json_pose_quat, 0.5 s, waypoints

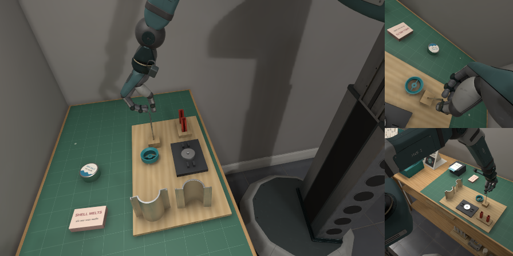R 654 71 161, -28 -3 -96, 96 9 -28, 6, tips 15 20 125, 20 40 114, 5 41 112. Camera 442 625 576, 9 -75 -65, -100 -9 -3
{"arm": {"position": [0.654, 0.071, 0.161], "rotation": [0.095, -0.667, -0.731, 0.104], "gripper": 0.006, "thumb": [0.015, 0.020, 0.125], "index": [0.020, 0.040, 0.114], "middle": [0.005, 0.041, 0.112]}}

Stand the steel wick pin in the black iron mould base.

{"arm": {"position": [0.650, 0.073, 0.130], "rotation": [0.091, -0.665, -0.735, 0.102]}}
